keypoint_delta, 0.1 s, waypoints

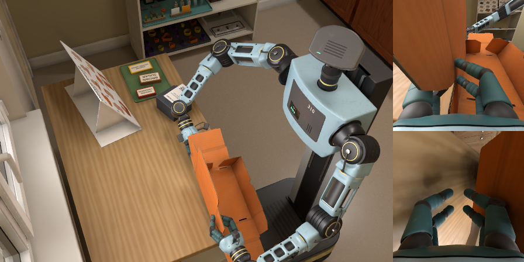R 35 1436 1035, 41 47 -78, 21 -88 -42, 18, tips 19 -17 131, 19 17 131, -19 16 131, -19 -17 131. L 90 1383 735, -48 0 88, 88 3 48, 0, tips 19 -1 127, 19 -13 130, -19 -10 132, -19 2 127. Base. Camera 1477, 1 77 63, 100 -1 0

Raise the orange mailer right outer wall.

R501496487502505503504497499i500500500m500501500r500499500 L496498506501520500501520500t499486491i500531481m500535476r500476484 B500501500
